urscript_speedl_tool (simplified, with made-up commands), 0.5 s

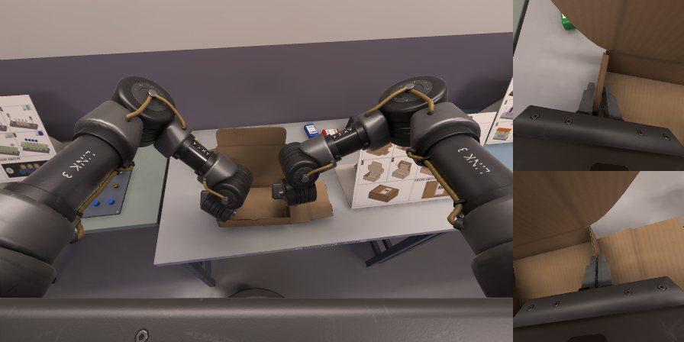R 100 634 367, -1 88 48, 100 0 3, 2. L -125 650 358, -16 82 55, 99 16 5, 16. Base. Head 0 54. Camera 688, 0 81 58, 100 0 0

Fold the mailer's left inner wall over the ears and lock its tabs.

right: speedl(in_tool([0.000, 0.000, 0.000, 0.00, 0.00, 0.00]), a=5)
right: rq_move(255)
left: speedl(in_tool([0.002, 0.003, -0.003, -0.24, 0.00, -0.16]), a=5)
left: rq_move(237)
set_base([0.000, 0.000, 0.000])
set_head([0.00, 0.00])
